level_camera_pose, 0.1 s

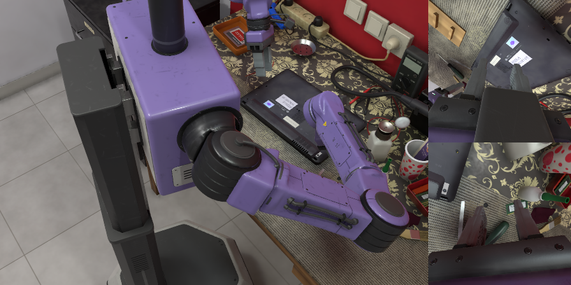R 342 999 761, 44 90 5, 88 -42 -23, 44. L 142 952 1047, 14 89 -43, 46 32 83, 40. Base. Camera 1096, 0 78 63, 100 1 0
R586750440544590505588458477044 L535738512514589457546532583040 B500500500

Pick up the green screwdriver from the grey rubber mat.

R580749428563576516556469423044 L537729498533559426527569567040
